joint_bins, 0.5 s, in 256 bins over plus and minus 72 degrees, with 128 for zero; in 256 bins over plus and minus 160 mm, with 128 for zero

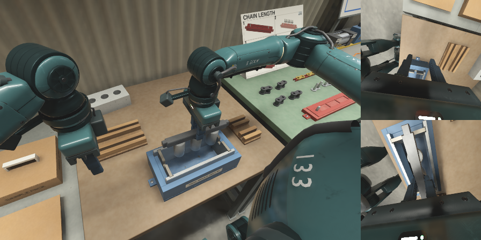R joints 89 18 -86 108 -90 94 7, 371 -4 169, 0 0 -100, 99 -11 0, 20. L joints 92 63 -78 121 98 -102 -35, 377 259 230, 0 1 -100, 100 -7 0, 44. Torso joints 407. Base. Camera 107 212 572, 59 -36 -72, -50 -87 2

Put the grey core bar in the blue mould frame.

123 127 125 129 122 125 127 0 127 128 127 129 127 129 128 102 132 128 128 128
